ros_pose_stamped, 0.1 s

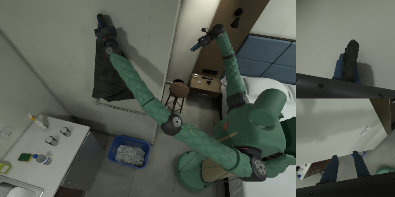R 505 -516 1701, 61 12 -78, -48 -73 -49, 33. L 1088 -209 1989, 56 -66 50, -77 -64 0, 5. Camera 647 526 2362, 11 -58 -81, -97 -24 4
right_pose: {position: {x: 0.5046, y: -0.5157, z: 1.7010}, orientation: {x: -0.886, y: 0.325, z: -0.284, w: 0.171}}
right_gripper: {position: 0.0330}
left_pose: {position: {x: 1.0878, y: -0.2089, z: 1.9890}, orientation: {x: 0.454, y: -0.212, z: 0.785, w: 0.365}}
left_gripper: {position: 0.0051}

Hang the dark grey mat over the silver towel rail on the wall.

right_pose: {position: {x: 0.5047, y: -0.5156, z: 1.7010}, orientation: {x: -0.886, y: 0.325, z: -0.283, w: 0.171}}
left_pose: {position: {x: 1.0954, y: -0.2100, z: 1.9612}, orientation: {x: 0.453, y: -0.206, z: 0.788, w: 0.362}}
left_gripper: {position: 0.0000}
